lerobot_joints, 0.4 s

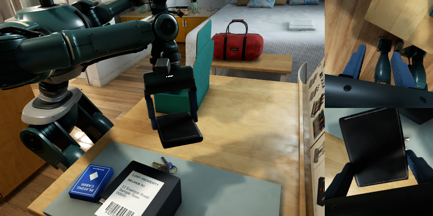R joints 111 54 -106 97 -95 95 -70, 503 -343 132, 13 -29 -95, -93 -36 -2, 87. L joints 111 61 -98 122 -75 94 -119, 369 237 136, 0 0 -100, -1 -100 0, 44. Torso joints 345. Base. Camera 588 -812 450, -20 84 -51, 98 18 -8
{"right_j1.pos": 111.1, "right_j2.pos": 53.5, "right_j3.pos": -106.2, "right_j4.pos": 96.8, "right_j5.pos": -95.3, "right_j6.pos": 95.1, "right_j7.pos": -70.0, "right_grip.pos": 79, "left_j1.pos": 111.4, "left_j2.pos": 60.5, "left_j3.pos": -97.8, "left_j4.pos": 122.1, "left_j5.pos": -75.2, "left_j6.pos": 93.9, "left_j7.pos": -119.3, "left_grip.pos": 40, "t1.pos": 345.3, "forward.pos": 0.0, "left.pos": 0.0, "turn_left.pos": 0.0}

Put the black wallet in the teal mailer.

{"right_j1.pos": 111.5, "right_j2.pos": 52.7, "right_j3.pos": -102.7, "right_j4.pos": 115.5, "right_j5.pos": -94.1, "right_j6.pos": 94.0, "right_j7.pos": -70.9, "right_grip.pos": 70, "left_j1.pos": 111.5, "left_j2.pos": 60.5, "left_j3.pos": -97.8, "left_j4.pos": 122.1, "left_j5.pos": -75.2, "left_j6.pos": 93.9, "left_j7.pos": -119.3, "left_grip.pos": 40, "t1.pos": 345.4, "forward.pos": -0.1, "left.pos": 0.0, "turn_left.pos": 0.0}
